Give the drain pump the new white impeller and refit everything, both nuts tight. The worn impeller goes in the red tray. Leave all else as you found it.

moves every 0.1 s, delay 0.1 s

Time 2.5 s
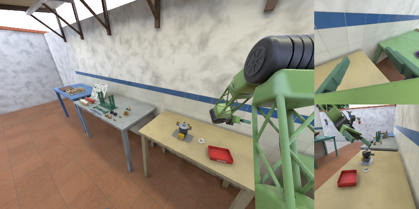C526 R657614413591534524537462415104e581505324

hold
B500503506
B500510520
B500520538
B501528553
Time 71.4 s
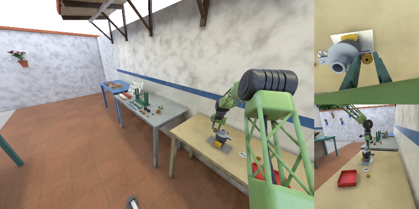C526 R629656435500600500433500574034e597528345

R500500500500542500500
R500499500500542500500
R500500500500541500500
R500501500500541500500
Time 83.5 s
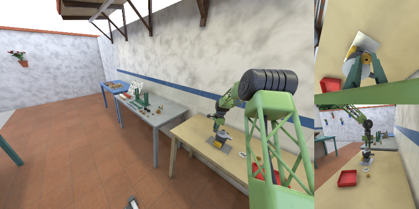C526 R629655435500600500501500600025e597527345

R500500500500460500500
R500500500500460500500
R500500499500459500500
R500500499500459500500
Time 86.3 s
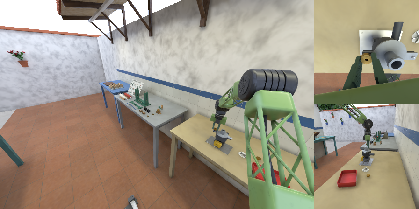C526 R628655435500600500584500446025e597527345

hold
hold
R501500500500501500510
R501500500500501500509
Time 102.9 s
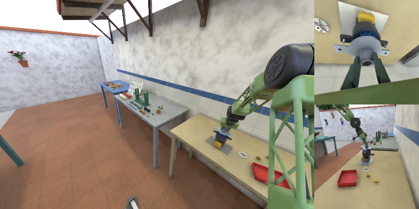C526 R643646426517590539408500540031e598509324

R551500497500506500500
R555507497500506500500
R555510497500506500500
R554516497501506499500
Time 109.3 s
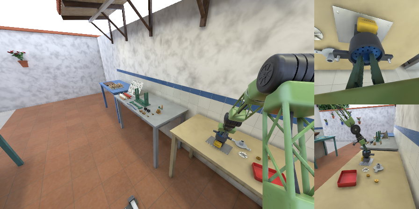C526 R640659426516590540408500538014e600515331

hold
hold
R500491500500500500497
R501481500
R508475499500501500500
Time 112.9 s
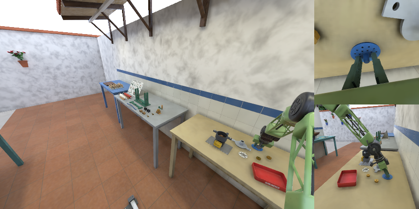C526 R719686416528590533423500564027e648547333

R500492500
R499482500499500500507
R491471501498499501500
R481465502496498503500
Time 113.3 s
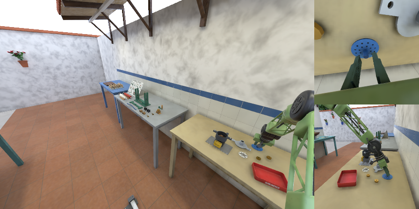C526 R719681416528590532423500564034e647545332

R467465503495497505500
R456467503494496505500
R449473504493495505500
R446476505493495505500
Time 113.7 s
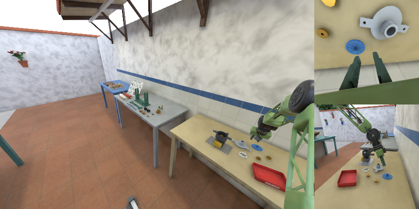C526 R704666418520594527420500560034e638535330

R445481505493495505500
R443483505492494505500
R443484505492493505500
R443487505493493505500
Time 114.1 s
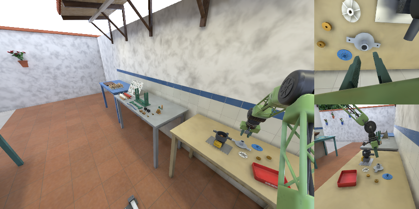C526 R680658420512598518415501553034e625527331

R442489505493494505500
R441491505492494505500
R442495505492493504500
R445499504492493504500
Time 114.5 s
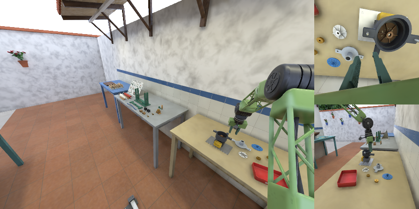C526 R655653422504600508411500545034e612522333

R456505503494495503500
R471511502496496502500
R486510501497498502500
R495504500
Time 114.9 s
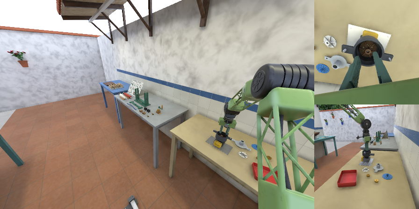C526 R639656423501600501408500538034e603523338

hold
hold
hold
R500513500500500500494
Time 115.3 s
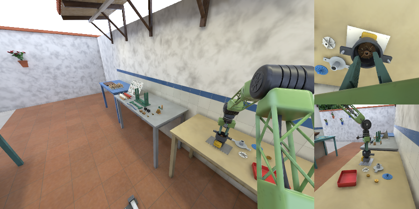C526 R638656423500600500408500539034e603523339

R500523500
R500524500
R500515500
R500507500
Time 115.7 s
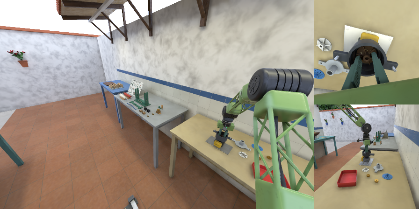C526 R638664423500600500408500539028e604527341

hold
hold
R500500500500500500486
hold
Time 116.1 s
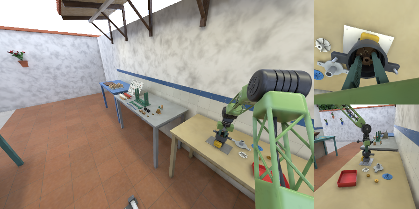C526 R638665423500600500408500539028e604528342

hold
hold
hold
R500501500500500500496
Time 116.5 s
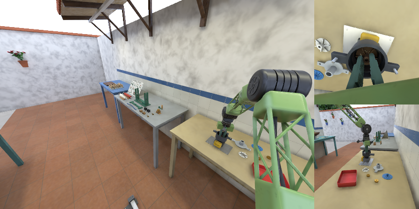C526 R638665423500600500408500539016e604528342

hold
hold
R500491500
R500481500
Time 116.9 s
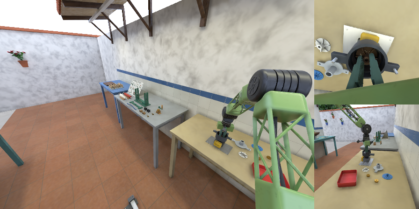C526 R638665423500600500408500539016e605528342

R500473500
R501473499
R505473492500501500500
R510475483500502500500
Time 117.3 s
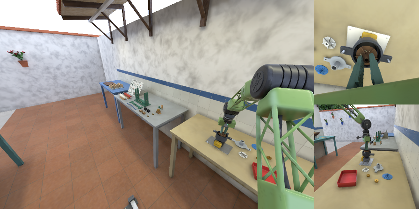C526 R639654423500600500408500539016e603523338

R519483470500504500500
R525492460500505500500
R528500455500506500500
R528504454500507500500
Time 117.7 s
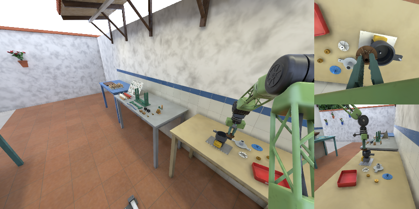C526 R647648409500600500410500544016e605516329

R528508454499507500500
R527510455499506500500
R527513456499506500500
R527514456500507500500
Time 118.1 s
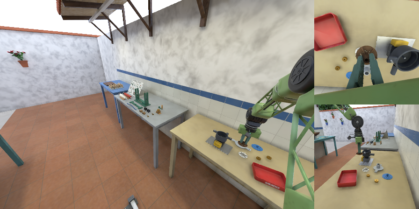C526 R659652390500600500415500553016e613511319

R527516456500507500500
R526517456500507500500
R526519458499507500500
R526520459499507500500
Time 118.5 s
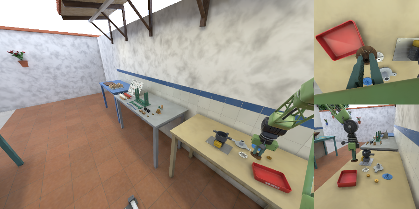C526 R670659371499600500421499561016e622510311

R525524460499507500500
R522525464500507500500
R515523474500505499500
R509519485
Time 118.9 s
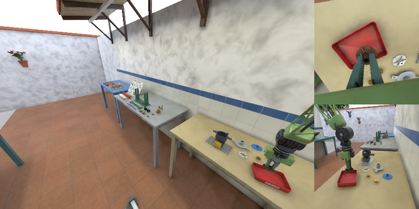C526 R680669355499600500428499569016e632512306

R504511494500501500500
hold
hold
hold
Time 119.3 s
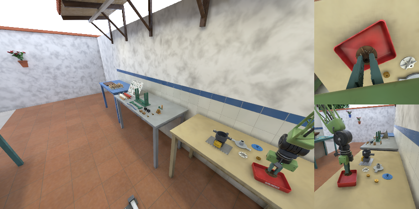C526 R681673353499600500429499570016e636515306

hold
hold
R500509500
R500519500
R500523500
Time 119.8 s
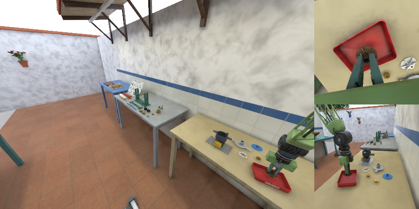C526 R681676353499600500429500570016e636515307

R500520500
R500515500
R500513500
R500507500
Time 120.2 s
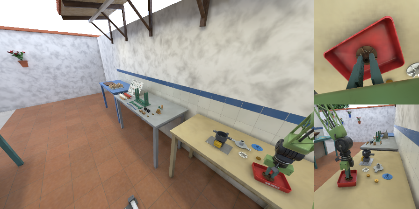C526 R681684353499600500429500570016e640520310

hold
hold
hold
R500500500500500500512
hold
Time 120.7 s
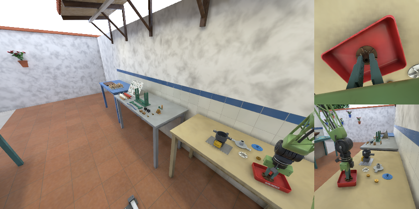C526 R681685353499600500429500570016e641521311

hold
hold
R500495500
R500486500
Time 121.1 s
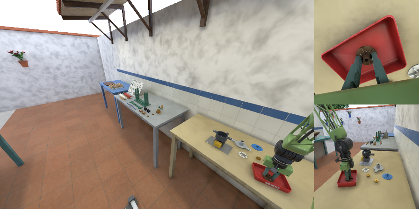C526 R681685353499600500429500570028e641521311

R499480505500499499506
R497482515500498500500
R494488530500496500500
R492493543500495500500
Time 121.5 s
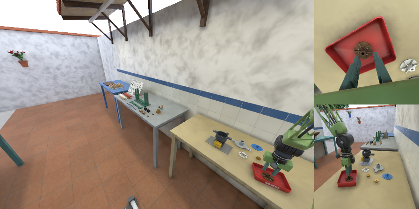C526 R680677357499600500427500568034e637518310

R490497550500494500500
R490499553500494500500
R489500552500494500500
R490501551500494500500
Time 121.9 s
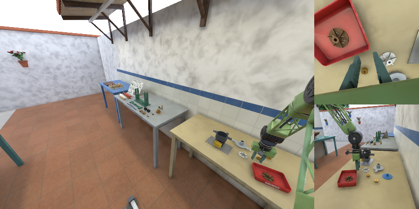C526 R677676378500600500421500562034e632522320

R491503544500495500500
R493503533501497500500
R496501520501498500500
hold
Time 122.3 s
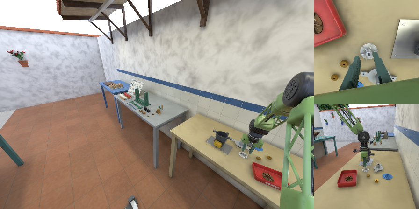C526 R673677395500600500418500557034e629528330

R500500502
hold
hold
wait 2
R500512499500500500494
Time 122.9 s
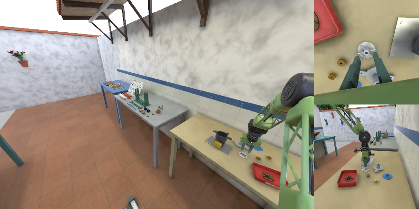C526 R673677396500600500417500556034e628529331

R500523499
R500524500
R500515500
R500507500
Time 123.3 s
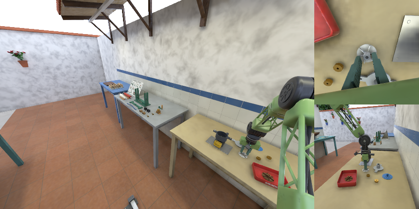C526 R673684396500600500417500556028e630533333

hold
hold
R500500500500500499485
hold
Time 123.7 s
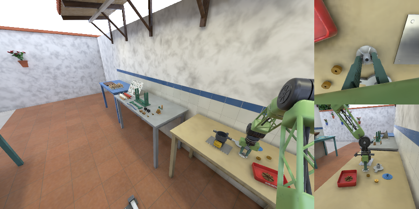C526 R673686396500600500417500556028e631534334

hold
hold
R500500500
R500500500500500500496
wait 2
R500495500
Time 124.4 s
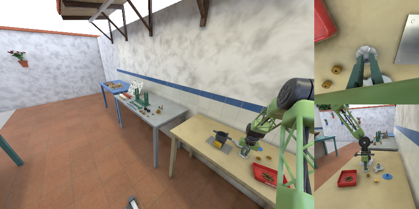C526 R673686396501600500417501556016e631534334

R500488500
R500475500
R500463501
R499453501
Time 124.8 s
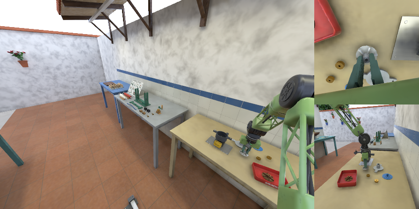C526 R673678396501600500417501556016e629531332

R496450502
R489452508500498501500
R481457515500496500500
R472466523500495500500
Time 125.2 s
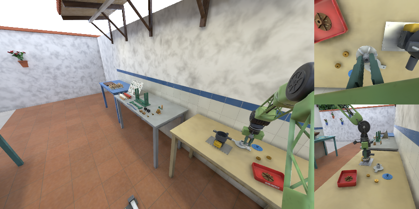C526 R670658398500600500416500555016e622521325

R464476528500494500500
R461487531500493500500
R459494532500493500500
R460502533500493500500
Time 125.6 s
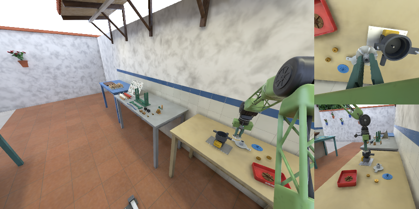C526 R655649410501600500412501547016e612517327

R461507531500494500500
R469513524500495500500
R478516517500496500500
R489518509
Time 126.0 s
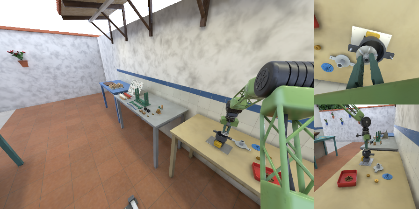C526 R640652422501600500408501539016e603520335

R496515503
R500513500
R500513500
R500508500
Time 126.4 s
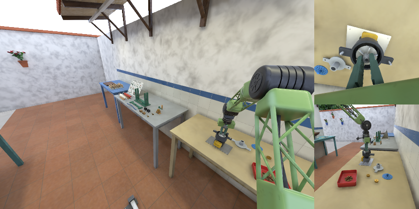C526 R638659423501600500408501538016e603524339

hold
hold
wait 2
R500501500
R500504500
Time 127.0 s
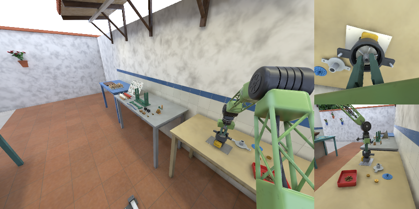C526 R638660423501600500408501538016e603525340

R500506500
R500506500
R500505500
R500506500
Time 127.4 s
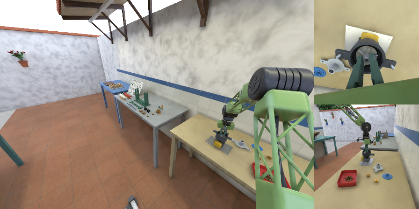C526 R639662423501600500408501538016e603526341

R500506500
R500506500
R500506500
R500506500
